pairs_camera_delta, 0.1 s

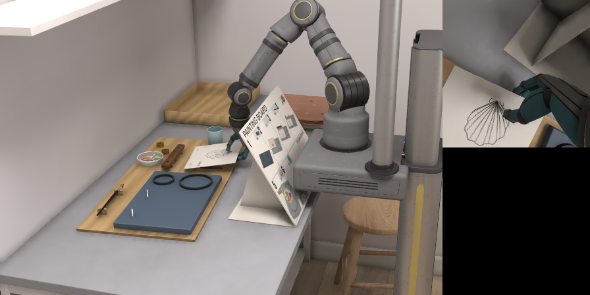R 37 15 2121, -53 58 62, 70 71 -7, 21, tips 13 22 105, 20 56 106, 5 56 105. Base. Camera 885, -4 -92 -38

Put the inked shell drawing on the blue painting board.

position x=-3 y=-16 z=-8 rotation rx=+2.5 ry=-0.2 rz=-0.4 grip=-5 thumb thumb_x=+0 thumb_y=+3 thumb_z=+0 index index_x=+0 index_y=-3 index_z=+0 middle middle_x=+0 middle_y=-2 middle_z=+0 | base forward=+0 left=+0 turn_left=+0.0
